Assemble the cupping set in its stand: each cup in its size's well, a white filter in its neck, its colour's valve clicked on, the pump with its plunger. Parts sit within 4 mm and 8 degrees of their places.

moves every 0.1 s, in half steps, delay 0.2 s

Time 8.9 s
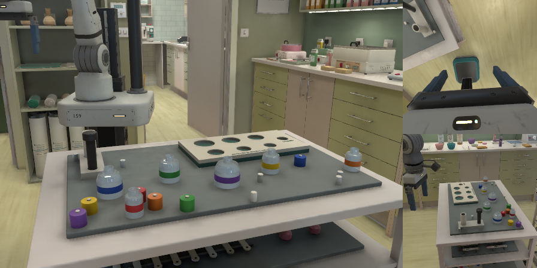C517 R374518490500600499400500496110e390432578

hold
B500500502
B500500506
B500500514
B500500524
B500500533
R503500501 B500501542
B500501550
B500501559
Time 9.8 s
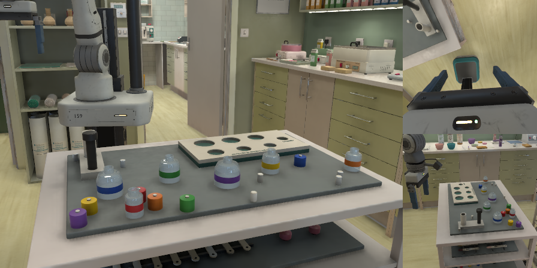C517 R379518489500600499400500491110e391432578

R502500499 B501502567
B501502576
B501503584
B501503590
R501500502 B500504595
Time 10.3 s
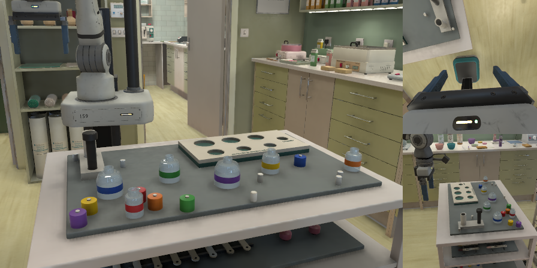C517 R399518489500600499403500475110e397432578

B501505601
B500506607
R500500500500498500500 B500506612
B501508614
R503500501 B501510614
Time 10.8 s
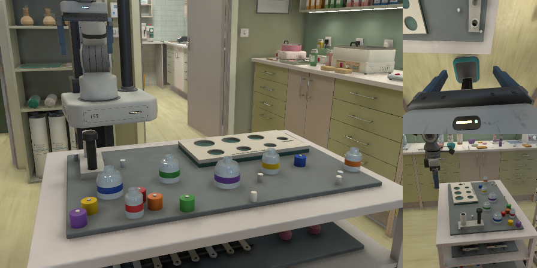C517 R430518494500600499413500451110e405432580

B499509616
B499511620
B502516615
B502515613
B500512613
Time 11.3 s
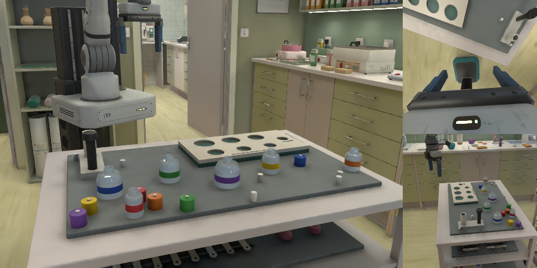C517 R465517512501600500434500425110e415432585

B505518608
B508521595
B503513581
R480494487 B502514584
B503519579
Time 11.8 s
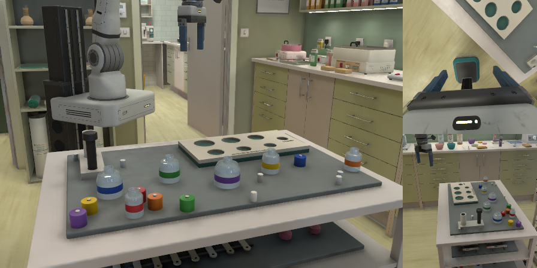C517 R498519544500600499464499407110e422432593

B500517583
B499517587
R490496492 B501522576
B499521567
B497519566
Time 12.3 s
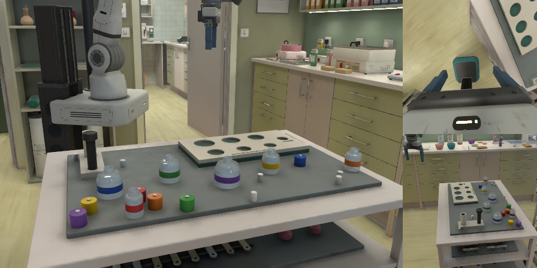C517 R510517570501600500489501401110e428432601

B499523561
R507502507 B499524552
B498522545
R493496490502502499500 B499524539
B498525528
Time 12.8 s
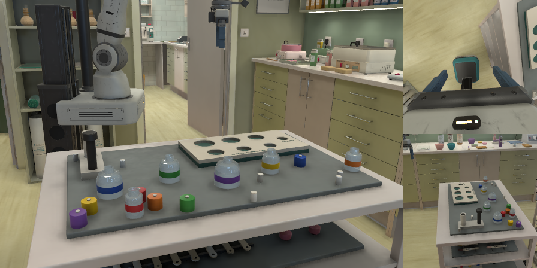C517 R518518593500600500508500400110e429432606

R505502504 B497525521
B496525517
hold
R501502502 B497526501
B500526493
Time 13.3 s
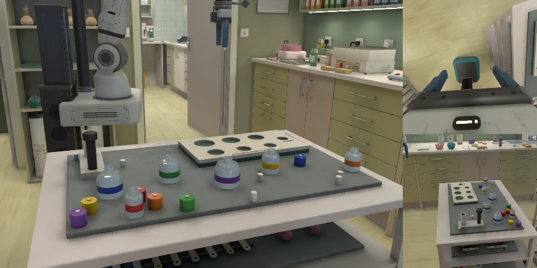C517 R519517601501600500514500401110e430432608

B503526479
R503502501 B506526463
B508525447
R499500496 B510524429
B513523415
